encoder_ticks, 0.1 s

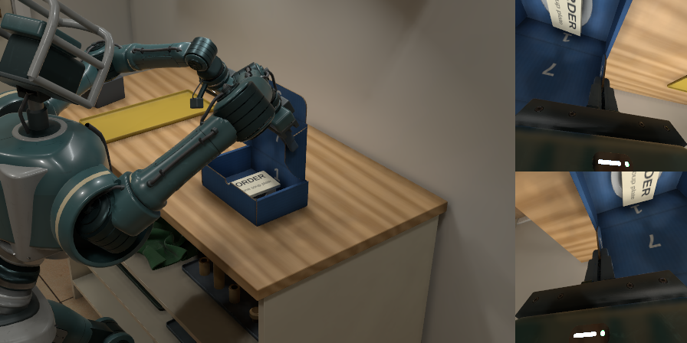R joints 132 22 -124 94 99 -61 70, 560 -103 176, 50 -3 -86, 6 100 -1, 2. L joints 99 28 -80 95 71 -93 67, 560 102 177, 51 3 -86, -5 100 0, 2. Torso joints 258. Base. Camera -385 -1276 964, 51 70 -50, 81 -59 0
3553,2293,632,3123,3179,1348,2842,2,3178,2372,1139,3128,2851,996,2813,2,258,0,0,2048

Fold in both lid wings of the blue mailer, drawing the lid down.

3570,2266,612,3163,3118,1344,2991,0,3177,2363,1125,3166,2804,974,2919,0,258,0,0,2048
